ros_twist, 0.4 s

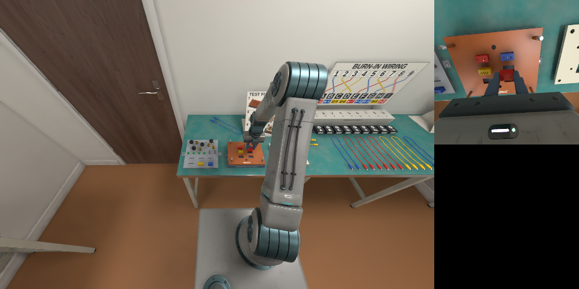R 528 -58 888, -1 0 -100, -1 -100 0, 29. Base. Camera 0 149 1571, 63 -1 -78, -1 -100 0

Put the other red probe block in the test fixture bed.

twist: {linear: {x: 0.001, y: -0.012, z: -0.031}, angular: {x: 0.01, y: -0.02, z: 0.00}}
gripper: {position: 0.020}
cmd_vel: {linear: {x: 0.000, y: 0.000}, angular: {z: 0.000}}
